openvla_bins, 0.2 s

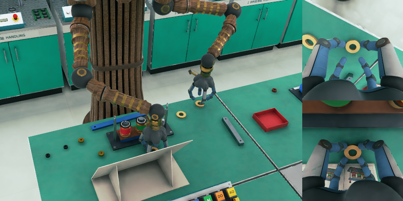R 12 270 1925, -6 75 65, 92 29 -25, 54, tips 0 -37 178, 37 0 178, 0 37 178, -37 0 178. L 313 -17 2224, -6 76 65, -5 -65 76, 68, tips 0 44 179, 44 0 179, 0 -44 179, -44 0 179. Base. Camera 1478, 6 -76 -65

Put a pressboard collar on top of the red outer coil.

128 117 119 128 128 128 51 128 128 128 128 128 128 128 128 128 128 128 128 128 128 128 128 128 128 89 128 128 128 128 128 128 128 128 128 128 128 128 128 128 128
